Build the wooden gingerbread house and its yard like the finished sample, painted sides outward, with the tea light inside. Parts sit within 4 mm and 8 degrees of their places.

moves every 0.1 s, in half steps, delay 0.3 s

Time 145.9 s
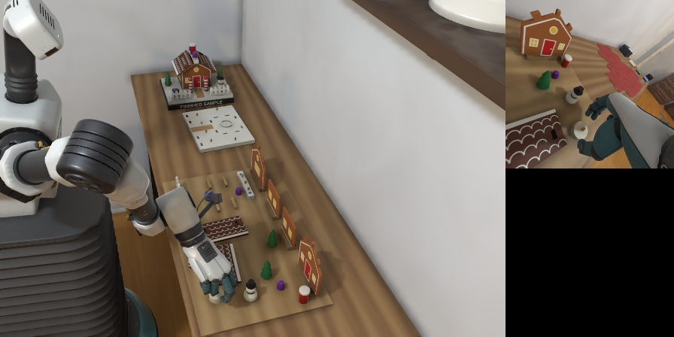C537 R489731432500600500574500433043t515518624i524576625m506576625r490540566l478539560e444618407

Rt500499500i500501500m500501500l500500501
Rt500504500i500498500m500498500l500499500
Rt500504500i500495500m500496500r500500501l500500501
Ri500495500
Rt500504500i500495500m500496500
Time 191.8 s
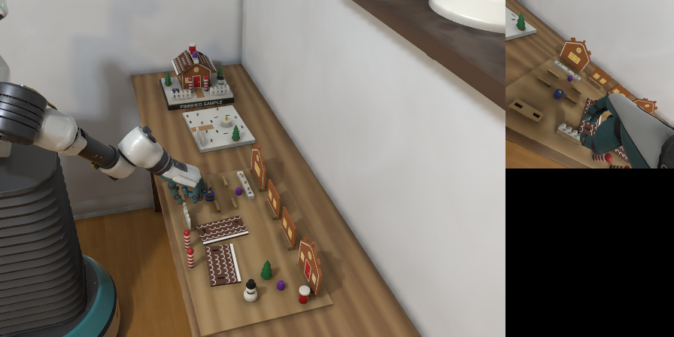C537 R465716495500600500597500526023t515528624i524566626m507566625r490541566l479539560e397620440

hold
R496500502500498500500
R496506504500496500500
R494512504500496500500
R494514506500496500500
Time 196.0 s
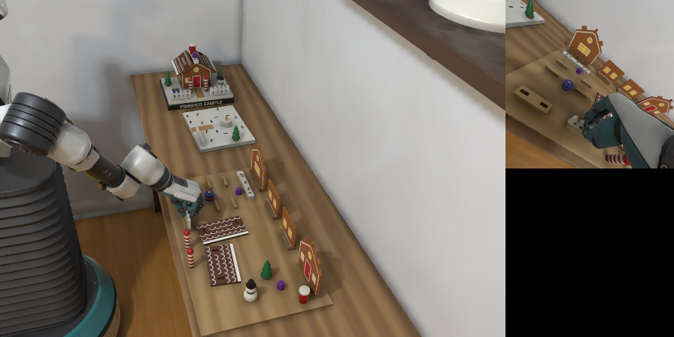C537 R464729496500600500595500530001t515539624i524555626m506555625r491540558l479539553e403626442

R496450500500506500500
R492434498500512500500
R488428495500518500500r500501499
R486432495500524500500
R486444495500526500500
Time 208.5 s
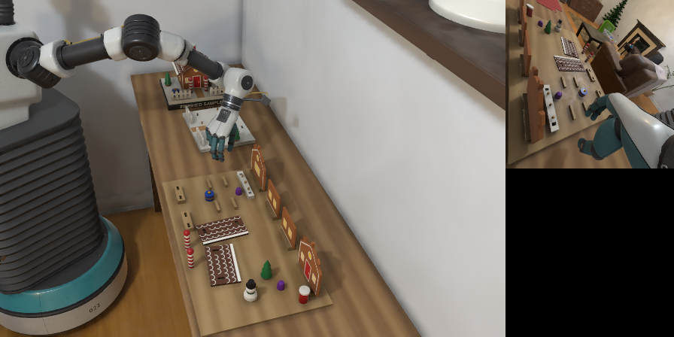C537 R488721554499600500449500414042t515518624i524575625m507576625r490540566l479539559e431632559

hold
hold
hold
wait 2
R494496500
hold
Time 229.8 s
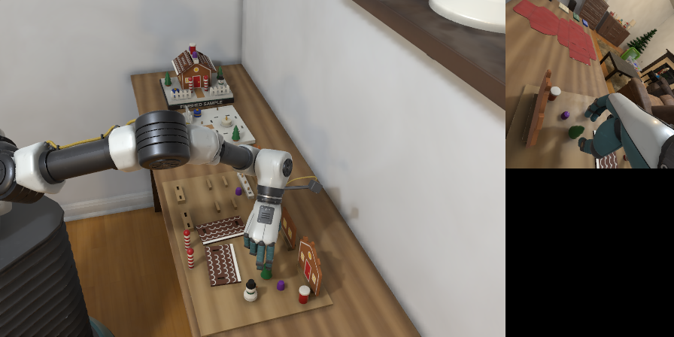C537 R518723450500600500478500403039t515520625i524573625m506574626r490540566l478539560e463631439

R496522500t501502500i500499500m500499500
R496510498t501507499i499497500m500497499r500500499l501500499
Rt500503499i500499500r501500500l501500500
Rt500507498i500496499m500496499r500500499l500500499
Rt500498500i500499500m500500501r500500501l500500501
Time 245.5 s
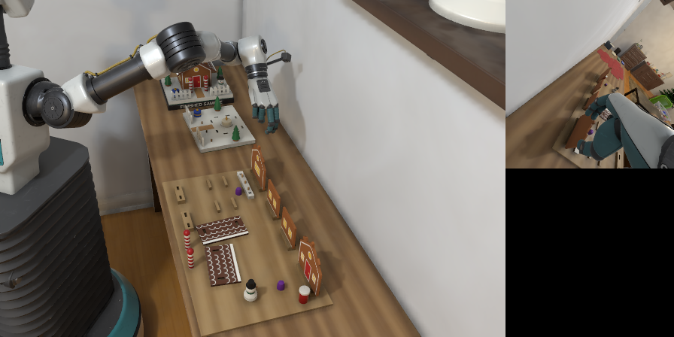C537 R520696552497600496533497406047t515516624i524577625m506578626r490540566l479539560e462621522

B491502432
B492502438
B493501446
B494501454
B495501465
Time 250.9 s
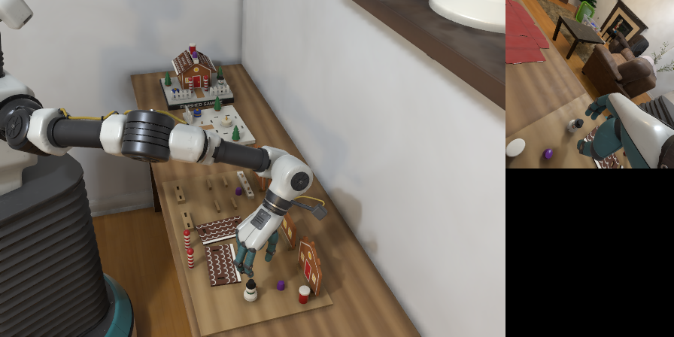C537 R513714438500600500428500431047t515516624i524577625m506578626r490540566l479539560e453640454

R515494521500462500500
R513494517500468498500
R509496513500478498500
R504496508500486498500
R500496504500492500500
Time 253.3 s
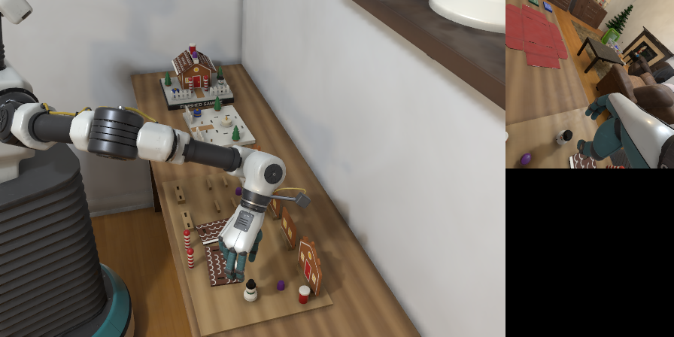C537 R504711432500600500451500413047t515516624i524577625m506578626r490540566l479539560e438637450

hold
hold
hold
hold
hold
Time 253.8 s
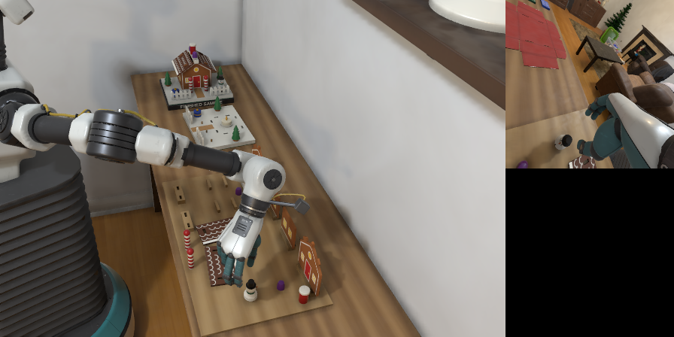C537 R504712430500600500450500413047t515516624i524577625m506578626r490540566l479539560e438637450

R498498502500496500500
R502500504500490500500
R506506508500484500500
R511512511500478498500
R513518511500476498500
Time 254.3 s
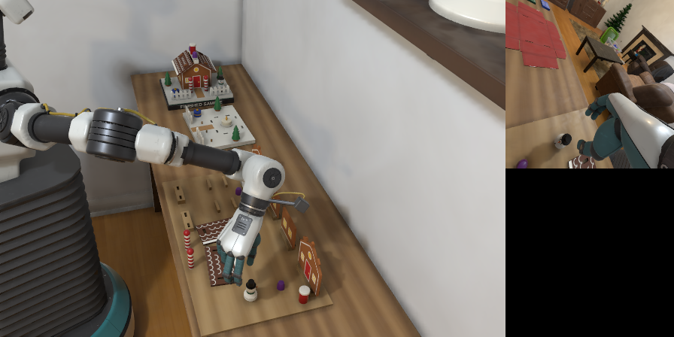C537 R504712430500600500451500413047t515516624i524577625m506578626r490540566l479539560e438637450

R511520511500476500500
R508518508500482500500
R504514506500488500500
R500510502
R496506500
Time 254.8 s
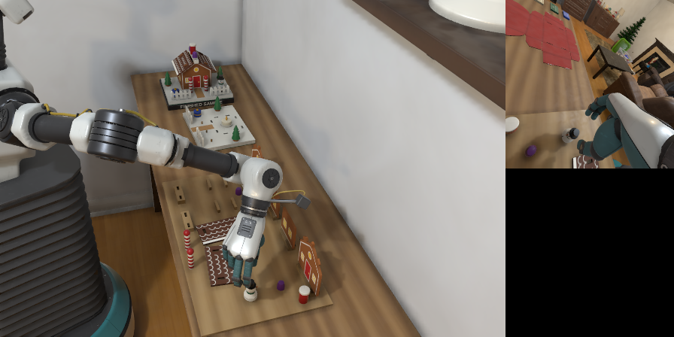C537 R507716433500600500467500406047t515516624i524577625m506578626r490540566l479539560e438637450

hold
hold
hold
R496502500
R496510500
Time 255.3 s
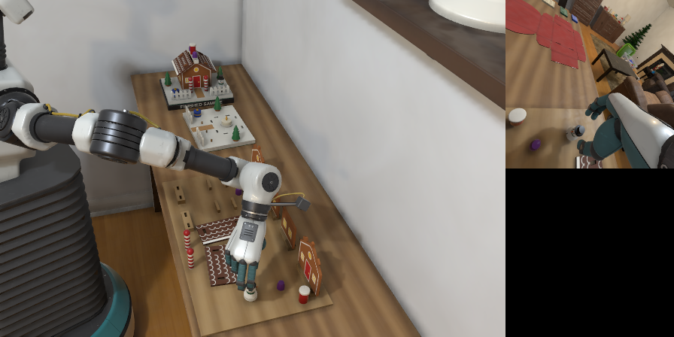C537 R508719433500600500472500404047t515516624i524577625m506578626r490540566l479539560e439638451

R496522500
R496534500
R496544502
R496546502t500506500i500495500m500494500
R496540500500500498500
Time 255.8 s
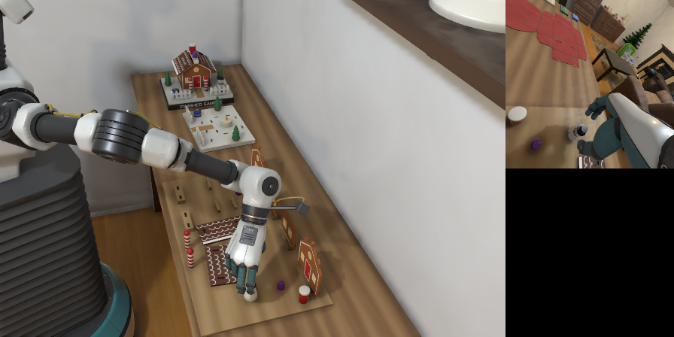C537 R508723433500600500472500404047t515516624i524577625m506578626r490540566l479539560e440639452

R496530500t500501500i500499500m500499500
R496518500t500506499i500497500m500498499r500500499l500500499
R496510500t500500499i500499500m500499500r499500500l500499500
Rt500505499i500497499m500496499r500500499l500500499
Rt500499500i500499500m500499500r500500501l501500500
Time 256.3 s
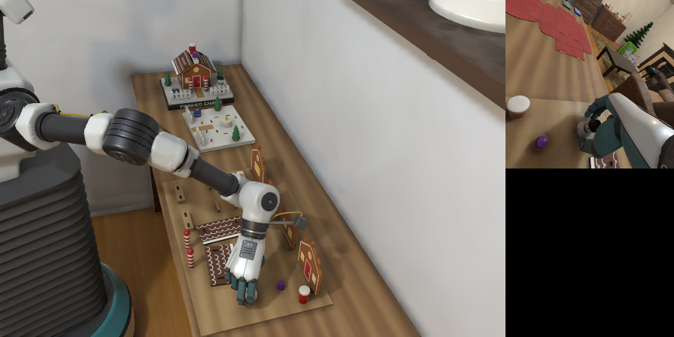C537 R509734433500600500472500404039t515520625i524574625m506574626r490540566l479539560e444642457

Rt500499501
Rt500502501i500496501m500496501
Rt500504500i500495500
Rt500505500i500494500m500495500
Rt500502500i500494500m500494500
Rt500502499i500498499m500498499
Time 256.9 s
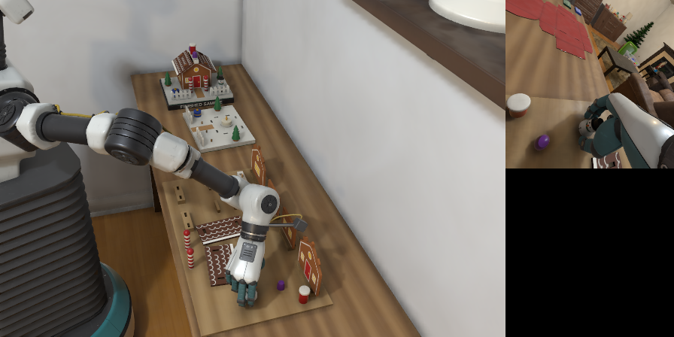C537 R509735433500600500472500404033t515523624i524570626m506571625r490540566l479539559e444643458

Rt501509498i499497499m500497498r500500498l500500499
Rt502515496i499496498m500495497r500500497l500500497
Rt501516496i499494498m500494497r500500497
Ri499493498m500493498r500500497l501500497
Rt501514497r500500497
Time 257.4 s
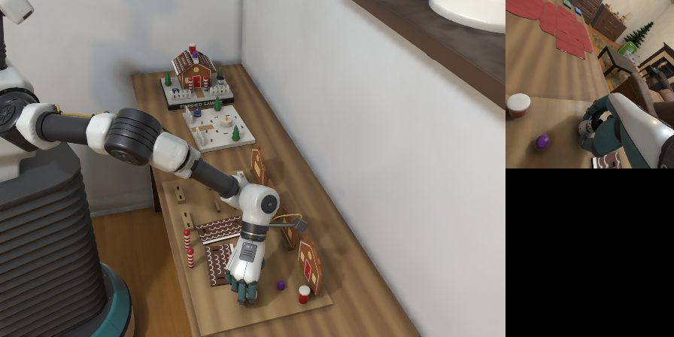C537 R509735433500600500472500404027t515524624i524566625m506566625r490540566l479539559e444643458

Rr500500497l501501498
Rr500500497l500500498
hold
Rr500501497l500500498
R494486502
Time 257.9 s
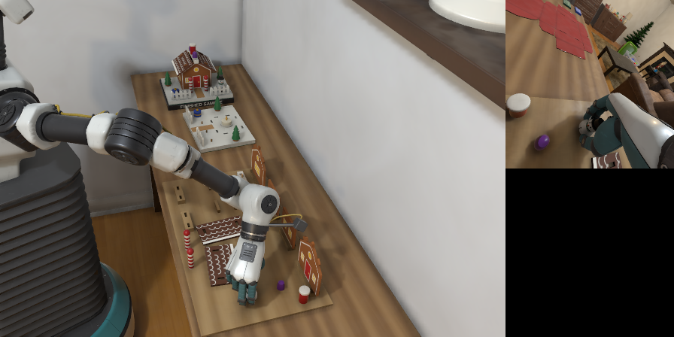C537 R509735433500600500472500404025t515526624i524566625m506566625r490540561l479540555e444643458

R496476504500498500500
R495460510500492500500r499501499l500501499
R495448520500484500500
R496434532500474500500
R496424540500468500500r500501499l500501499
R497418548500462500500
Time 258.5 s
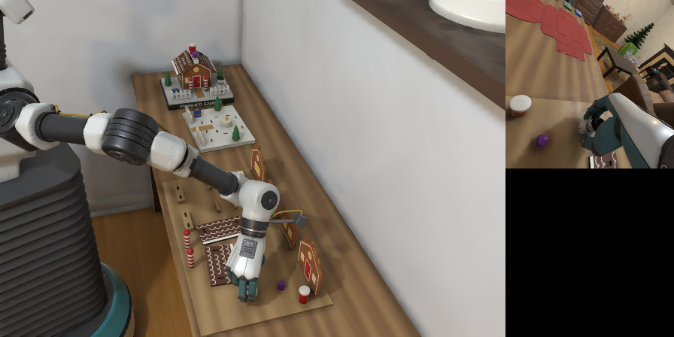C537 R509731434500600500474500404025t515526624i524566625m506566625r490541557l479540552e443641456

R497418552500460500500
R497420554500458500500
R497420552500458500500
R497420552500458502500
R497420552500458502500
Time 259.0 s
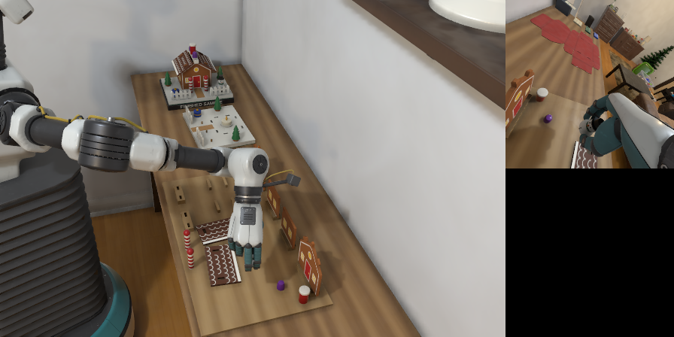C537 R509714444500600500501500400025t515526624i524566625m506566625r490542556l478542551e434639444

R497424554500458500500
R497432554500458500500
R499446552500458500500
R499462554500458500500
R499482554500458500500
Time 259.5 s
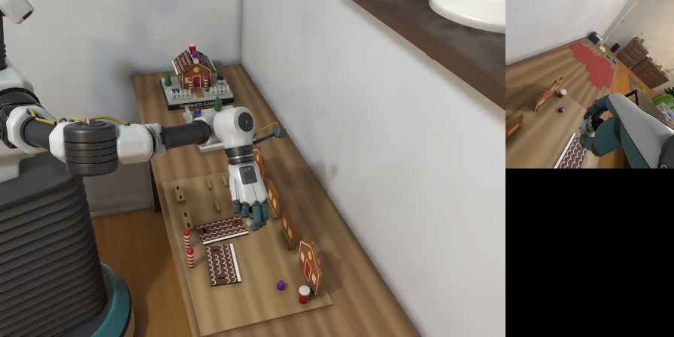C537 R509695457499600500537500407025t515526624i524566625m506566625r490542556l478542551e429636439

R499496552500458500500
R499504552500458500500
R499508554502458500500
R499506554500460500500
R499508554500460500500
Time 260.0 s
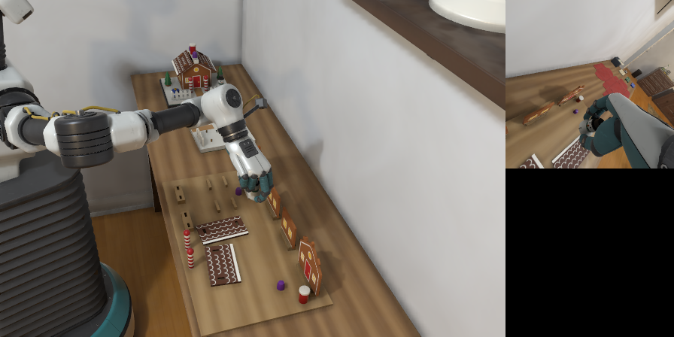C537 R509688470499600498568499426025t515526624i524566625m506566625r490542556l478542551e427632439

R499506554500458500500
R499508552502458500500
R497506546500462498500
R498504540500468498500
R498502532500476500500
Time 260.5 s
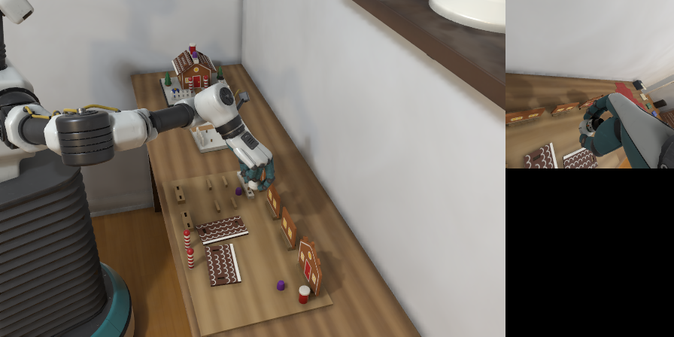C537 R510690484499600498589500455025t515526624i524566625m506566625r490542556l478542551e427631440

R499500520502484500500
R497498510
hold
hold
hold
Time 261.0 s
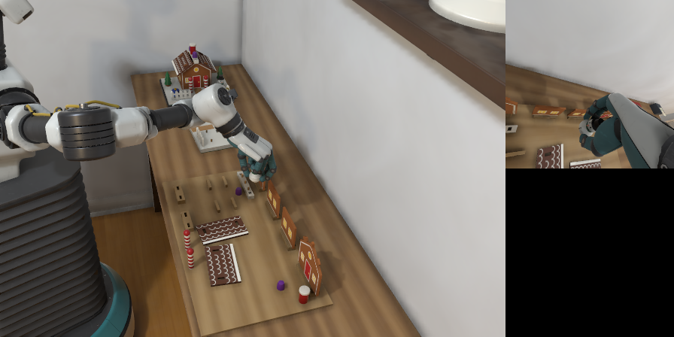C537 R510692493500600498598500479025t515526624i524566625m506566625r490542556l478542551e428630441

hold
R498496502
R500496502
hold
hold
hold
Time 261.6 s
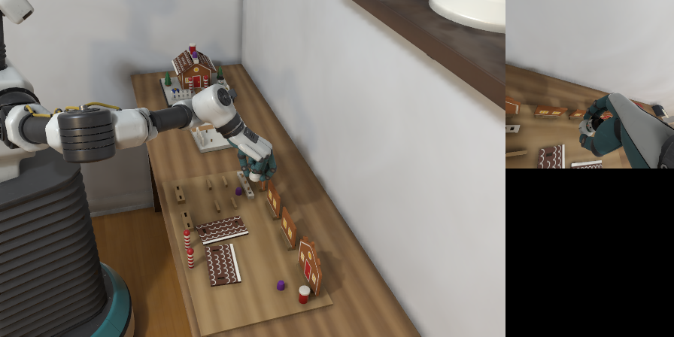C537 R510692493500600498598500480025t515526624i524566625m506566625r490542556l478542551e428631441

B499499502
B497496507
B495492515
B492487524
R498496498 B489482532
B486478540
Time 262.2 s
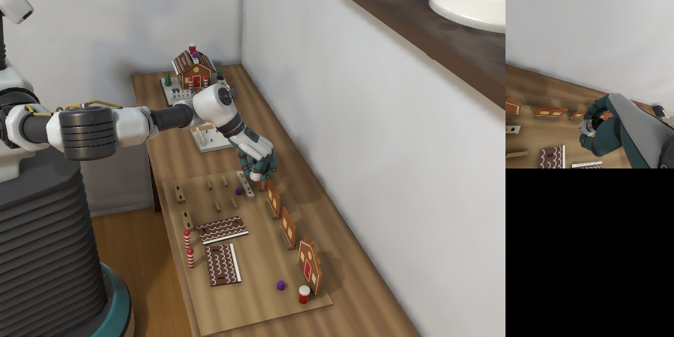C537 R511692494500600498598500481025t515526624i524566625m506566625r490542556l478542551e429630441

B483474547
B481471554
B480467560
B479465564
B477462569
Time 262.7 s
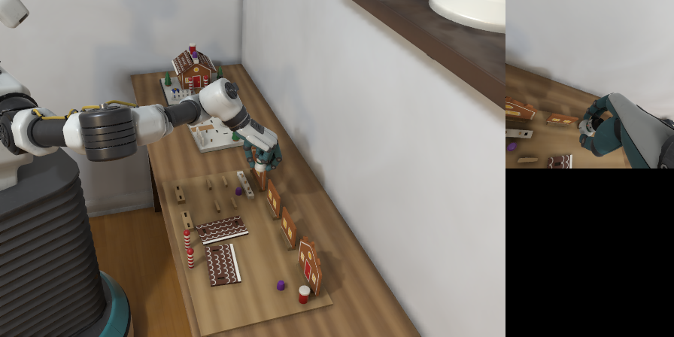C537 R514692507500600498600500495025t515526624i524566625m506566625r490542556l478542551e442630443

B476460572
B476459574
B475458576
B475457578
B475457578
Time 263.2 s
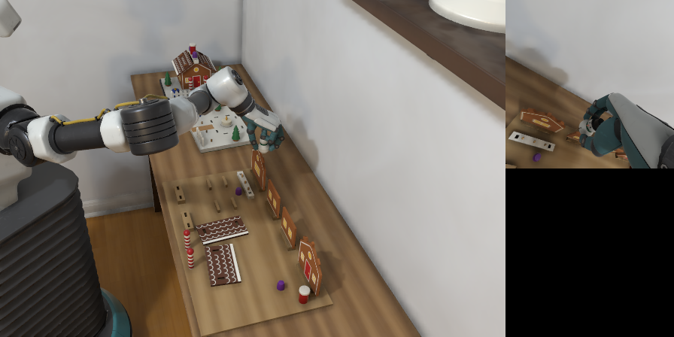C537 R516692527500600498599500517025t515526624i524566625m506566625r490542556l478542551e458630449

B475457576
B475459573
B476461571
B478463568
B480466562
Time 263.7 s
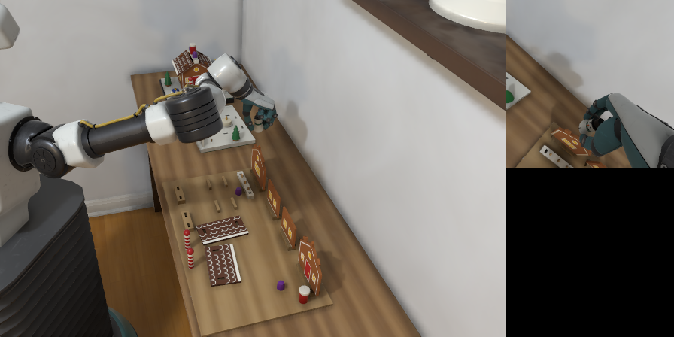C537 R511692553501600499590500544025t515526624i524566625m506566625r490542556l478542551e478630461

B481469557
B483472550
B485476544
B487480537
B490485529
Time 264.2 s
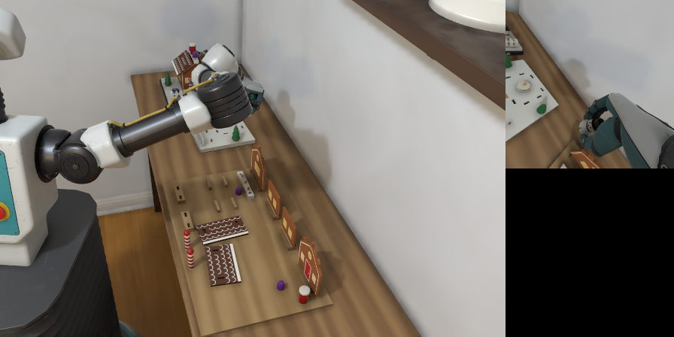C537 R502692573501600499577500564025t515526624i524566625m506566625r490542556l478542551e491630476

B493489521
B496493513
hold
hold
hold
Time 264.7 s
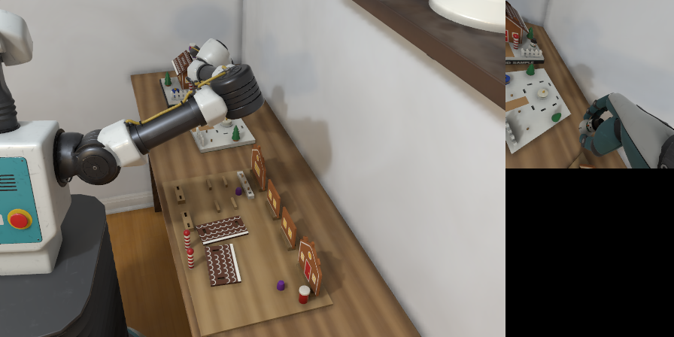C537 R495692582501600499568500573025t515526624i524566625m506566625r490542556l478542551e497629485

hold
hold
R494504500500496500500
R486514503500490500500
R475528511500482500500
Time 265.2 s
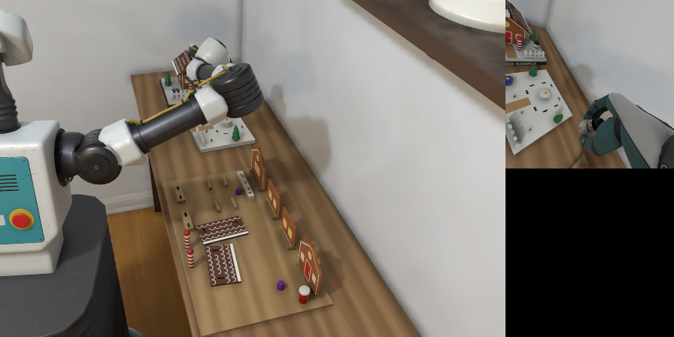C537 R495692583501600499567500574025t515526624i524566625m506566625r490542556l478542551e497630486

R467540516500476500500
R459554520500470498500
R453562523502464498500
R451566525502462500500
R451566525502462500500
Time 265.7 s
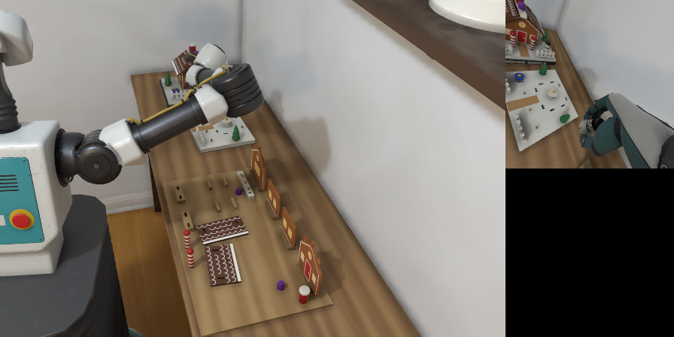C537 R490699586501600499557500582025t515526624i524566625m506566625r490542556l478542551e496630489

R455566523500464500500
R459564520500468500500
R467558514502474500500
R475552511502482500500t502514496r500501500
R486540505502490500500
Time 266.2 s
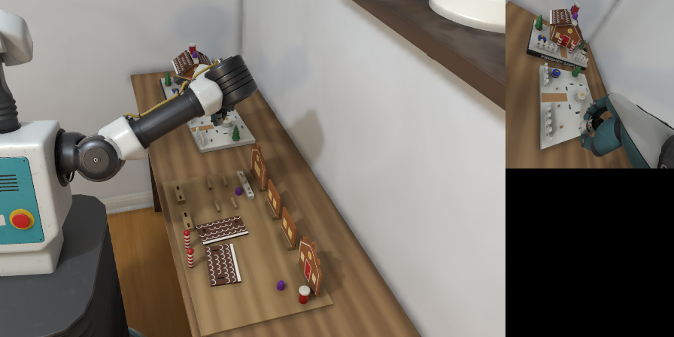C537 R480715592503600499531500595025t515526624i524566625m506566625r490542556l478542551e492630498

R492528502
R498516498
R500506496500500502500
hold
R498496498
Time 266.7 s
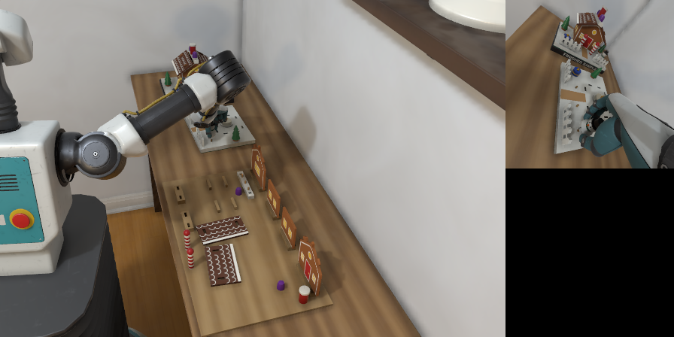C537 R474728595503600500518499598025t515526624i524566625m506566625r490543556l478542551e489632506

hold
hold
hold
hold
hold
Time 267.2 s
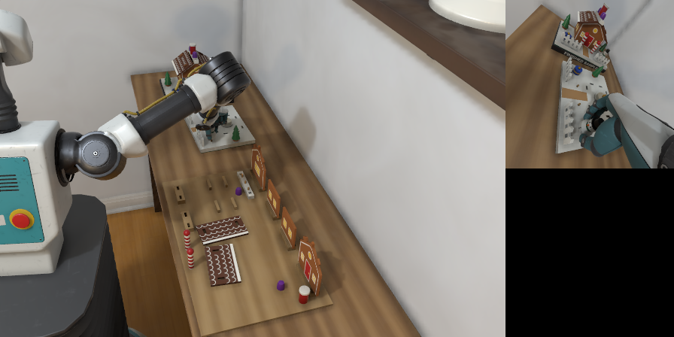C537 R474729595502600500517500598025t516526624i524566625m506566625r490543556l478542551e489633507

hold
R498498498
hold
R500500498
R500502500
R498504498
R498502498
R498502498
R498504498
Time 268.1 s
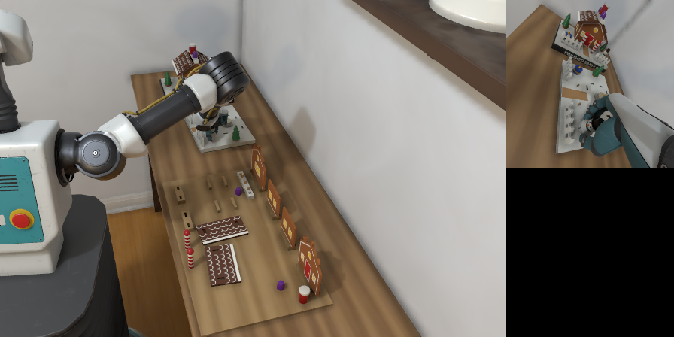C537 R474730595502600500518500598025t516526624i524566625m506566625r490543556l478542551e489633507

R498506498
R498506498
hold
R498500498
hold
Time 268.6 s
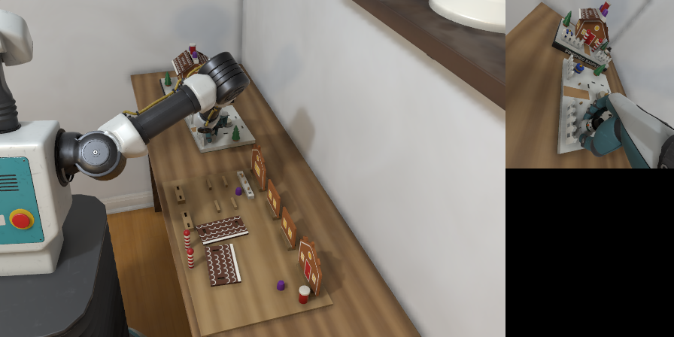C537 R474733595502600500518500598025t516526624i524566625m506566625r490543556l478542551e488634509

hold
hold
Rt500507498i500497499m500496499
Rt500499500i500499500m500499500
Rt500498500i500502500m500502500
Rt500496500i500504500m500504500
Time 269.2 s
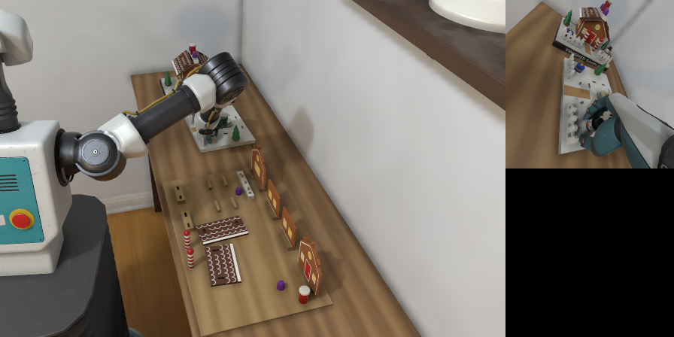C537 R474733595502600500518500598025t515526624i524566625m506566625r490543556l478542551e488635509

Ri500504500m500504500
Rt500499500i500503500m500504500r500500501l500500501
Ri500502500r500499502l500499504
Rr500498506l500499503
R500490498t500496500i500505500m500504499r500499504l501498505
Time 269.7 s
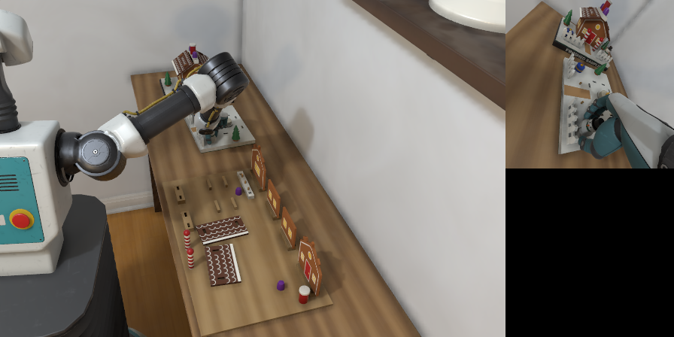C537 R474733595502600500517500598034t515522624i524570625m506571626r490543556l478542551e488635509

R500484498l500500503
R498470498m500503500r500500502l500500503
R498452498
R494434496r500500502
R488422491500498500500r500500502l501500501
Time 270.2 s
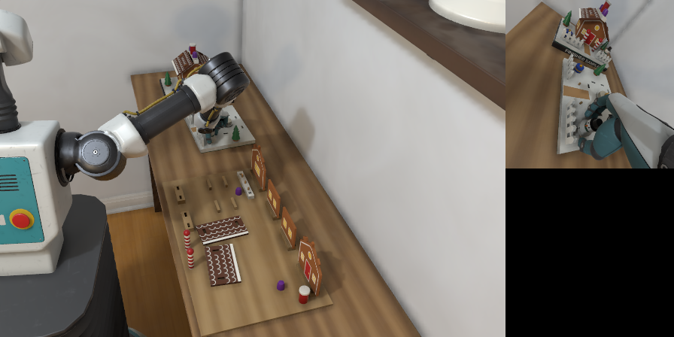C537 R474731595502600500517500598042t515519624i524576625m506576625r490541562l478540557e489634508

R475426485500494500500t500505500i499495500m500495500r500499503l501499502
R457440478500490500500t500504500
R436458468500486500500t500504500i500495500m500495500
R418474459500482500500i500499500m500499500
R412484457500480500500t500506499i500497499m500497499r500500498l500500498
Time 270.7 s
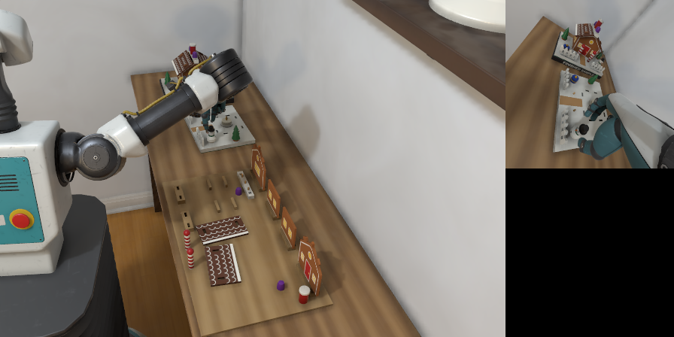C537 R471716593502600500515499599038t515521624i524573625m506574625r490540565l479539559e490629501

R416486459500480502500t500501500i500499500m500498500r500501500l500500499
R434488466500484502500t500505499i500496499m500496499r500500499l500500499
R453492475500488502500t500500501i500500501m500499500r500500501l500500501
R473496484t500498501m500501501
R486496493i500502501m500502501
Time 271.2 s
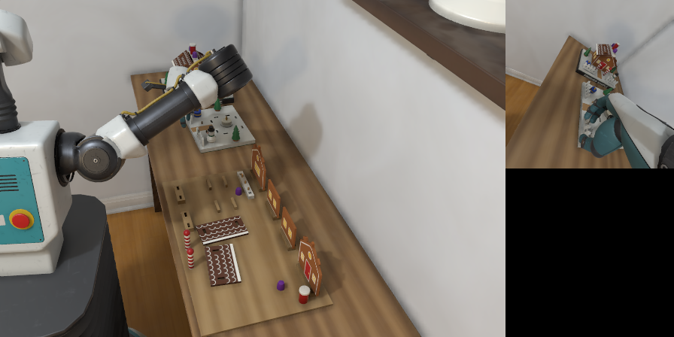C537 R452711584501600501500499600029t515525624i524569625m506569625r490540565l479539559e490625498

Ri500501500
hold
hold
B500501498
B501503493
B502506486
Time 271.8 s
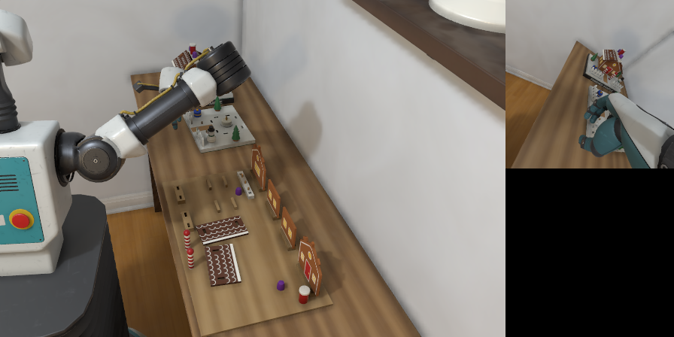C537 R447711582501600500496500600031t515524625i524570626m506570626r490540566l478539559e489623498

B503510478
B504513470
B505516463
B506519456
B506522449
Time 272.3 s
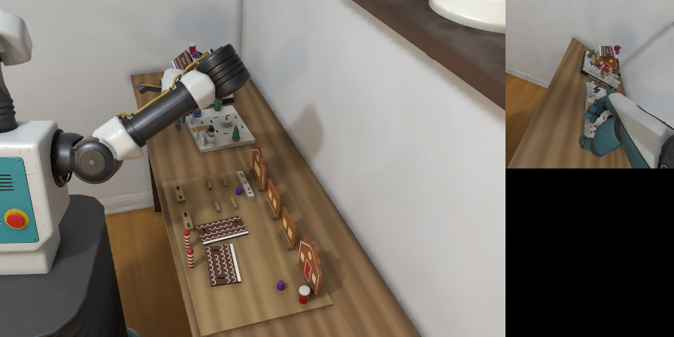C537 R451711579501600500501500600031t515524625i524570626m506570626r490540566l478539559e489623494

B507524442
B509527437
B510529432
B510531428
B511532423
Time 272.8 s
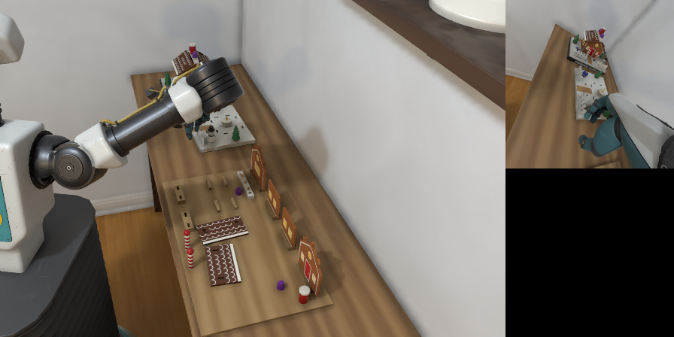C537 R463711566501600500519499598031t515524625i524570626m506570626r490540566l478539559e485623478

B512534419
B512535418
B512536415
B513536415
B513536414
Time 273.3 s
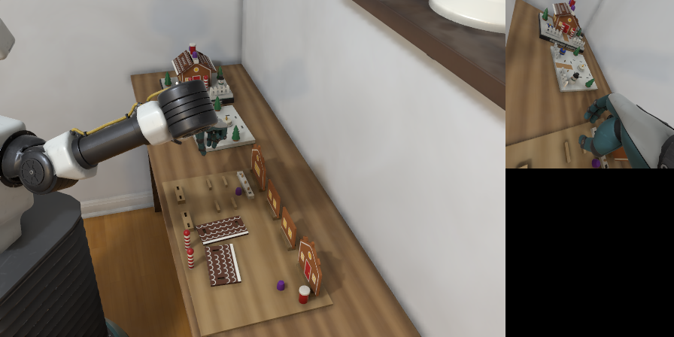C537 R477711544501600500545499589031t515524625i524570626m506570626r490540566l478539559e474623453

B513536415
B512536415
B512535416
B512534419
B511533422
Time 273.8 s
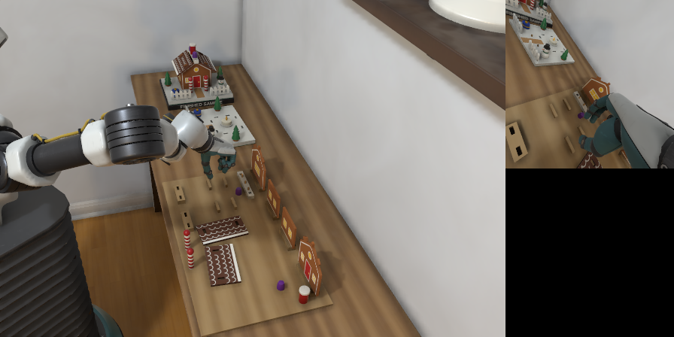C537 R484711515501600500571500571031t515524625i524570626m506570626r490540566l478539559e453623430

B510531426
B510529430
B510528435
B508526440
B507523446
